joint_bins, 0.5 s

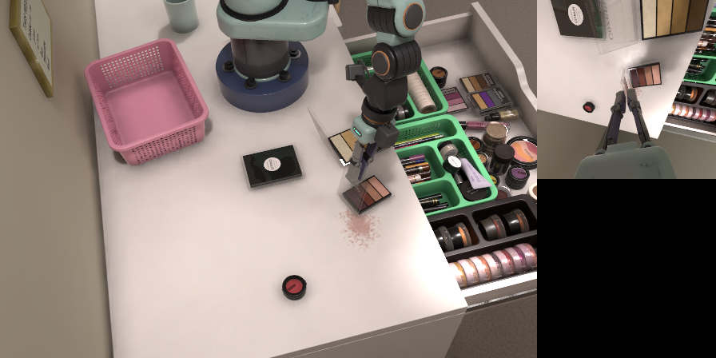R joints -48 34 -2 123 14 24 1, 260 189 84, 15 -18 -97, -63 74 -23, 4. Camera 791 193 799, -57 -15 -81, -15 99 -8

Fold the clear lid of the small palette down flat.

86 151 131 115 180 139 151 0
